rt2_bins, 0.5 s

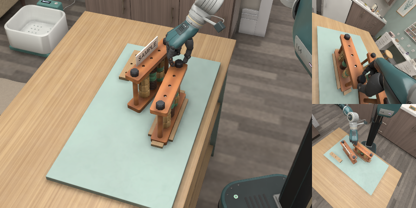R 395 -227 194, 0 0 -100, 97 22 0, 17, tips 16 25 125, 15 69 125, 7 45 70, -10 42 62, -21 40 56. Base. Camera 671 771 1064, -13 -68 -72, -98 20 0

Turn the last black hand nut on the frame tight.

0 128 128 128 128 128 128 247 115 137 128 141 119 127 128 128 128 128 128 128 128 128 128 128 128 128
